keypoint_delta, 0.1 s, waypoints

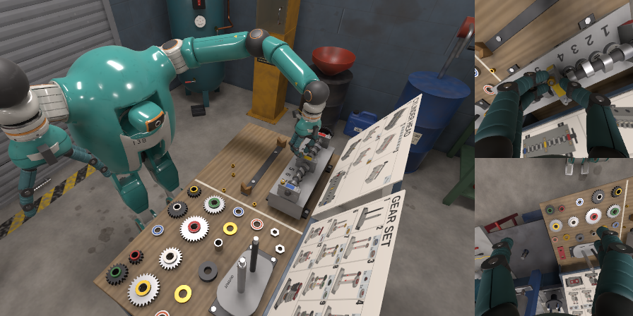R -337 424 347, 0 100 0, 69 0 73, 126, tips 0 -75 146, 12 74 147, -12 74 147. L 239 651 710, 0 100 0, 91 0 42, 16, tips 0 17 146, 12 -16 146, -12 -15 147. Base. Camera 1629, 1 70 72, 100 -1 0

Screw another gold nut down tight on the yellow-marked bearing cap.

R501500501500500499500501499 L499502501484500521515500478t500500500i500500500m500500500 B500500500
